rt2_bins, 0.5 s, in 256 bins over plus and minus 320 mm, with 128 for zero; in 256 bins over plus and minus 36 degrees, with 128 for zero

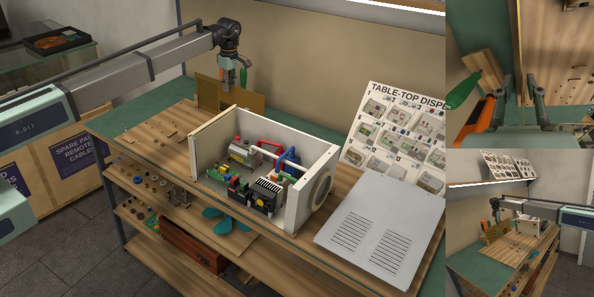R 973 -114 168, 0 0 -100, -100 2 0, 28. Base. Camera -33 -926 829, 61 52 -60, 63 -77 -2

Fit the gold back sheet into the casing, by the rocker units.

0 128 128 128 128 128 128 254 128 128 128
